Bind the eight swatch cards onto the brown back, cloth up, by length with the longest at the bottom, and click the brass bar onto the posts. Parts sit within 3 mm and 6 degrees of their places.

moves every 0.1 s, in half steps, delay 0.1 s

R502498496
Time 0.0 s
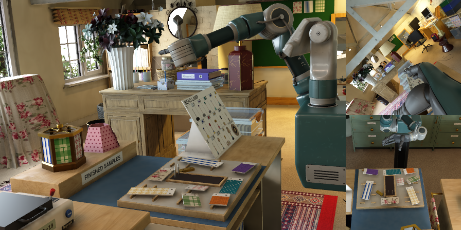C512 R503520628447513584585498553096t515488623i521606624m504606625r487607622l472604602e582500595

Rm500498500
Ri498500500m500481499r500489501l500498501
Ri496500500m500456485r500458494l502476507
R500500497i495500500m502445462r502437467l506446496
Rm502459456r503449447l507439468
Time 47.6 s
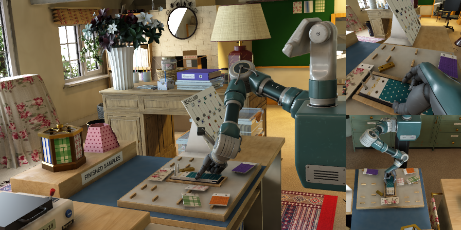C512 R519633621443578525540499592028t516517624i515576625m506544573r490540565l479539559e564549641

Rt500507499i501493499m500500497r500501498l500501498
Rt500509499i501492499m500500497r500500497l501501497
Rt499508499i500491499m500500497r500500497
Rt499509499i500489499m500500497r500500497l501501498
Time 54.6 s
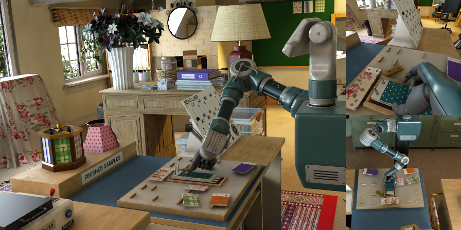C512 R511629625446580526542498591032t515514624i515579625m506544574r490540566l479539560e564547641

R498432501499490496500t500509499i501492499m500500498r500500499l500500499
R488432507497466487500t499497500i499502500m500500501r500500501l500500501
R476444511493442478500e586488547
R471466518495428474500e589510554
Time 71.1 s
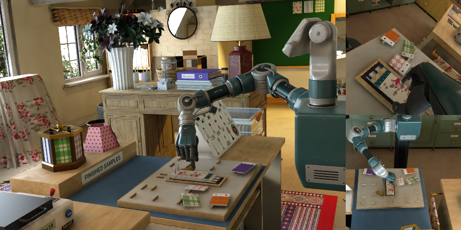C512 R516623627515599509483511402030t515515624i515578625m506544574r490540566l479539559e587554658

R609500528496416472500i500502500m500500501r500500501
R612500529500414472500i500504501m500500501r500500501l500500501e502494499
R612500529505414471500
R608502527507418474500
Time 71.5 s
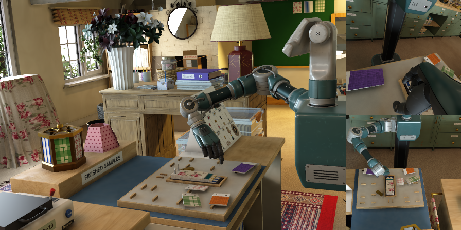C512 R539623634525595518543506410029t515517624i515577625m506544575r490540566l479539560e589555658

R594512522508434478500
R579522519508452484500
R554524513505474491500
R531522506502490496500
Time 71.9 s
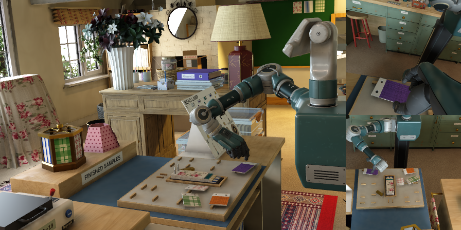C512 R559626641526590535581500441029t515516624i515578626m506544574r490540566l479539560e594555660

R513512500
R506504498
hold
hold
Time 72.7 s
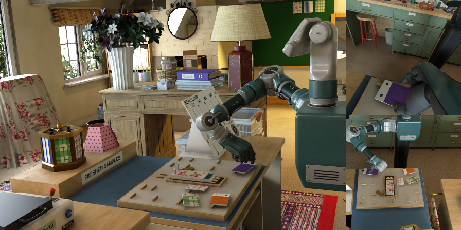C512 R563631642525589538584500445029t515516624i515578626m506544574r490540566l479539560e595557661

R500514497
R500512497
R500508497
hold
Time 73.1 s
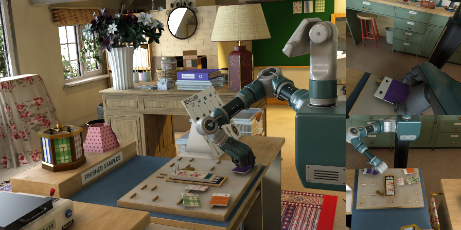C512 R562634642524589538584500446029t515516624i515578626m506544574r490540566l479539560e594558661

Rt499500500
hold
Rt499504500
Rt499505500
hold
Rt499505500
Rt499505500
Rt499505500
Rt499505500
Rt499506500
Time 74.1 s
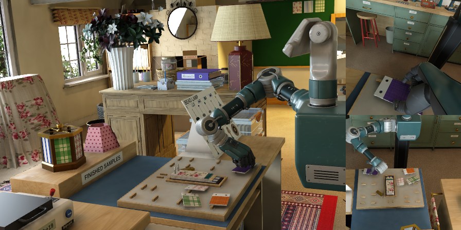C512 R562634642524589538584501446026t516520625i515578626m506544574r490540566l479539560e594558661

hold
Rt499506499
Rt499504499
Rt499508498i500493499m500500499r500500499l500500499
Rt500514497i501486498m500500497r500500497l501500497
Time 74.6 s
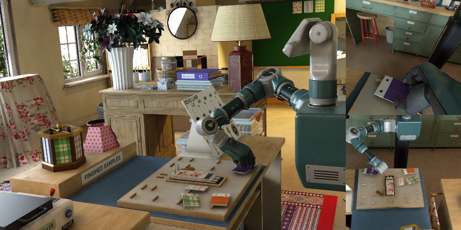C512 R562634642524589538584501446024t516522625i515579626m506544574r490540566l479539560e594558661

Rt500520495i501481497
Rt500519495m500500497r500500497l501501497
Rm500500497r500500497l501501497
Rm500500497r500500497
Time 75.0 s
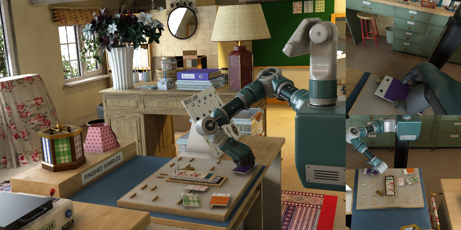C512 R562634642524589538584500446022t516523625i515576626m506544571r490540563l479539556e594558661

Rm500500497r500500497l500500498
Rm500500497r500500497l500500498
hold
Rm500500497r500501498l500501498
hold
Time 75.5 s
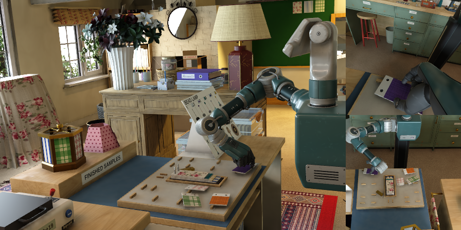C512 R562634642524589538584500446021t516523625i515576626m506544566r490540558l479540553e594558661

hold
R503486498m500501498r500501499l500501499e504490499
R500468497
R491444495500490500500t501516496i502486497r499501499l500501499
R477434487500474500500t500510498i501491499r499501499
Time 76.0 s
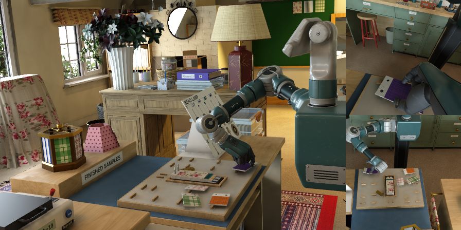C512 R562631642524589538584500446022t516524624i515576626m506545563r490541557l478541551e595556661

R453448476501446502500t500508498i501493499
R430474466501424502500r500501499e426470464
R419492465502412499500r500501500e418474458
R417498466502410499500
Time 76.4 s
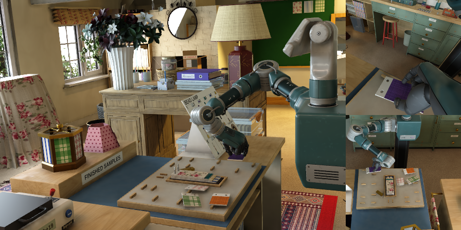C512 R552621638508589544598501479022t515524624i515577626m506545563r490542556l478542551e586550656

R420500466500410500500e442470456
R421500468500410500500t500509498i501491498e456462458
R421498468501410502500t500511498i501490498e471470467
R421498471500414500500t501513497i501488498
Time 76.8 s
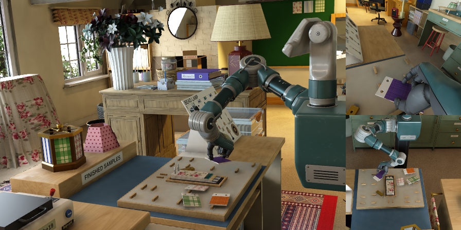C512 R533621631480589540590500544022t515524624i515577626m506545563r490543556l478542551e573543646

R430498476500424500500t501514497i501486498
R444498481500438500500t501516496i501484497e505504506
R460498485500456503500t502518496i502482497e509510511
R476500489500472503500
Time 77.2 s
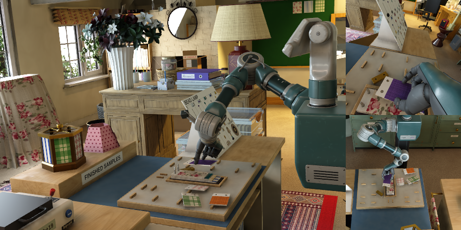C512 R518621625462589523552500585022t515524624i515577625m506545563r490543556l478542551e571542644

R488500494500486500500t501515496i502485497r500501499
R496500495500494500500t500510498i500491499
Rt500508498i500492499
hold
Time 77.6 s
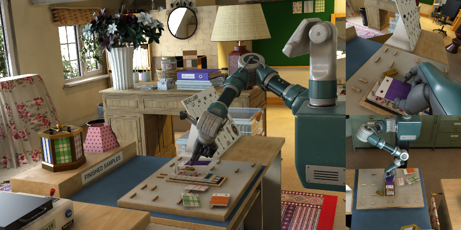C512 R514621624459589517540501592022t515524625i515577625m506545563r490543556l478542551e572542644

R500498500501502502500r500499500
R488500502504502505500
R477504503505502509500
R472506504506502511500
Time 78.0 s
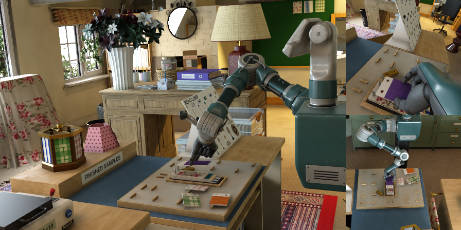C512 R513621624457588519541500591022t515524624i515577625m506545563r490543556l478542551e571543644

R477508503506502511500
R487512500
R497516500
R502510499
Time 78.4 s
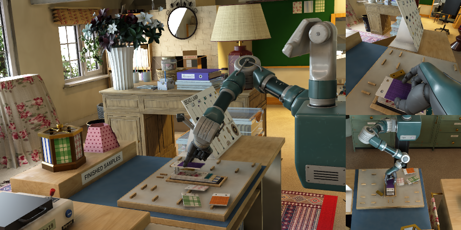C512 R508623625452585522542500591022t515524624i515577625m506545563r490543556l478542551e568545643

hold
hold
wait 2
R500504497
R500508497
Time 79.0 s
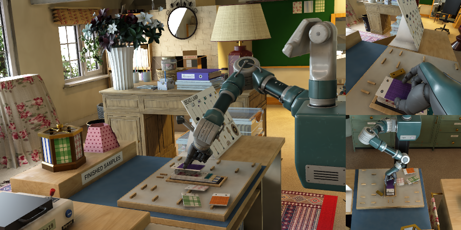C512 R508624625452585522542500591022t515524624i515577625m506545563r490543556l478542551e567545643

R502510499
R503510498
R503510498
R500510497
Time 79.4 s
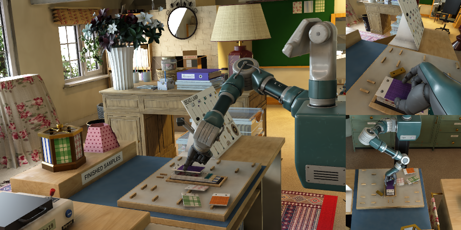C512 R508626626452585522542500591022t515524624i515577625m506545563r490543556l478542551e567547643

R500510497
R500510497
R502512496
R503510498
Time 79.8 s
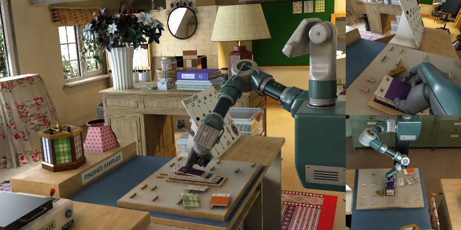C512 R508629625452585522542500591022t515524624i515577626m506545563r490543556l478542551e566548643

hold
R502498499
hold
Rl500500501
hold
Rm500500501
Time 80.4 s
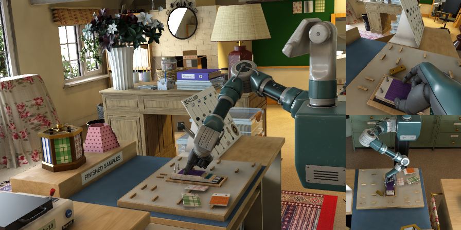C512 R508630625452585522542500591022t515524624i515577626m506545563r490542556l478542551e565549643

Ri501492499r500500501
Rt500503499i500495499m500499503r500499502l501499501
R500498497t500495500i500499500m500499507r500499504l501498505
Rt500490500i500503500m500499509r500498507l501498507
Rt500490500i500504500r500499505
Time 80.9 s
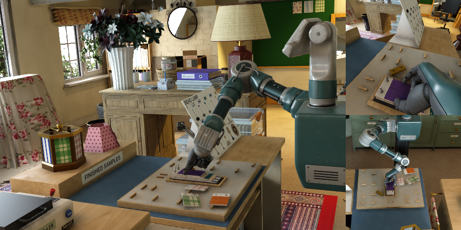C512 R508630626452585522542500591023t515522624i515576625m506543568r490541559l478540555e565549643

Rm500500504r500500502l500499504
Rr500500502
Rr500500502
hold
R500498497r500500502
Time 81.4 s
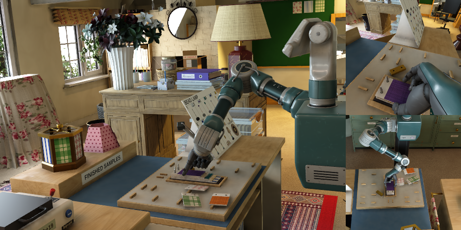C512 R508630625452585522542500591034t515513624i515580625m506543574r490540565l478539560e565549643

R500496497
R502492499
R503490498
R502488496
R500488497
